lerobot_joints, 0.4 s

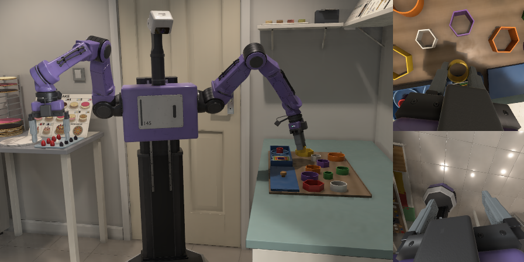R joints 152 -3 -27 85 40 -85 -3, 521 -389 1064, 0 0 -100, 0 -100 0, 94. L joints 145 27 -84 118 83 -48 -74, 126 661 877, 15 19 -97, 79 -62 0, 43. Torso joints 692. Camera 1881 -90 1344, -97 14 -20, 14 99 -2
{"right_j1.pos": 152.3, "right_j2.pos": -3.0, "right_j3.pos": -26.5, "right_j4.pos": 85.0, "right_j5.pos": 39.8, "right_j6.pos": -84.9, "right_j7.pos": -3.0, "right_grip.pos": 100, "left_j1.pos": 145.3, "left_j2.pos": 26.9, "left_j3.pos": -84.0, "left_j4.pos": 117.5, "left_j5.pos": 82.7, "left_j6.pos": -48.3, "left_j7.pos": -74.3, "left_grip.pos": 45, "t1.pos": 691.7}

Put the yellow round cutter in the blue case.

{"right_j1.pos": 152.3, "right_j2.pos": -3.0, "right_j3.pos": -26.5, "right_j4.pos": 85.1, "right_j5.pos": 39.8, "right_j6.pos": -84.7, "right_j7.pos": -3.1, "right_grip.pos": 100, "left_j1.pos": 152.9, "left_j2.pos": 34.6, "left_j3.pos": -100.7, "left_j4.pos": 119.7, "left_j5.pos": 85.2, "left_j6.pos": -53.3, "left_j7.pos": -90.4, "left_grip.pos": 35, "t1.pos": 692.4}
